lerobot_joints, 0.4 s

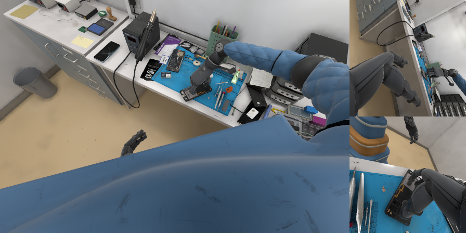R joints 55 41 -72 71 98 -65 -84, 479 -248 767, 2 -10 -99, -20 98 -10, 29, tips 18 15 108, 27 77 109, 6 44 75, -13 40 67. L joints -21 33 -40 100 20 21 99, 266 69 787, 24 -97 8, -91 -19 37, 96, tips 17 13 122, 29 -106 124, 6 -107 125, -18 -107 121. Torso joints 390. Head -15 66. Camera 104 -16 1370, 39 -10 -91, -26 -97 0
{"right_j1.pos": 54.6, "right_j2.pos": 41.2, "right_j3.pos": -72.3, "right_j4.pos": 71.3, "right_j5.pos": 97.8, "right_j6.pos": -65.4, "right_j7.pos": -84.0, "right_grip.pos": 30, "right_thumb_x.pos": 17.6, "right_thumb_y.pos": 15.0, "right_thumb_z.pos": 107.8, "right_index_x.pos": 26.8, "right_index_y.pos": 77.3, "right_index_z.pos": 108.8, "right_middle_x.pos": 5.6, "right_middle_y.pos": 43.8, "right_middle_z.pos": 74.7, "right_ring_x.pos": -13.1, "right_ring_y.pos": 40.2, "right_ring_z.pos": 66.6, "left_j1.pos": -21.0, "left_j2.pos": 32.7, "left_j3.pos": -40.3, "left_j4.pos": 100.1, "left_j5.pos": 19.7, "left_j6.pos": 21.0, "left_j7.pos": 98.7, "left_grip.pos": 100, "left_thumb_x.pos": 16.8, "left_thumb_y.pos": 12.6, "left_thumb_z.pos": 122.0, "left_index_x.pos": 29.1, "left_index_y.pos": -105.9, "left_index_z.pos": 123.5, "left_middle_x.pos": 5.6, "left_middle_y.pos": -106.9, "left_middle_z.pos": 124.6, "left_ring_x.pos": -18.0, "left_ring_y.pos": -107.0, "left_ring_z.pos": 121.0, "t1.pos": 390.3, "pan.pos": -15.0, "tilt.pos": 66.1}

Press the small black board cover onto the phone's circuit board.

{"right_j1.pos": 53.9, "right_j2.pos": 41.2, "right_j3.pos": -72.1, "right_j4.pos": 70.6, "right_j5.pos": 98.0, "right_j6.pos": -65.1, "right_j7.pos": -85.2, "right_grip.pos": 30, "right_thumb_x.pos": 17.6, "right_thumb_y.pos": 14.7, "right_thumb_z.pos": 107.6, "right_index_x.pos": 26.9, "right_index_y.pos": 77.1, "right_index_z.pos": 108.8, "right_middle_x.pos": 5.6, "right_middle_y.pos": 43.8, "right_middle_z.pos": 74.8, "right_ring_x.pos": -13.1, "right_ring_y.pos": 40.2, "right_ring_z.pos": 66.7, "left_j1.pos": -21.0, "left_j2.pos": 32.7, "left_j3.pos": -40.3, "left_j4.pos": 100.1, "left_j5.pos": 19.7, "left_j6.pos": 20.9, "left_j7.pos": 98.7, "left_grip.pos": 100, "left_thumb_x.pos": 16.8, "left_thumb_y.pos": 12.6, "left_thumb_z.pos": 122.0, "left_index_x.pos": 29.1, "left_index_y.pos": -105.9, "left_index_z.pos": 123.5, "left_middle_x.pos": 5.6, "left_middle_y.pos": -106.9, "left_middle_z.pos": 124.6, "left_ring_x.pos": -18.0, "left_ring_y.pos": -107.0, "left_ring_z.pos": 121.0, "t1.pos": 390.2, "pan.pos": -15.1, "tilt.pos": 66.1}
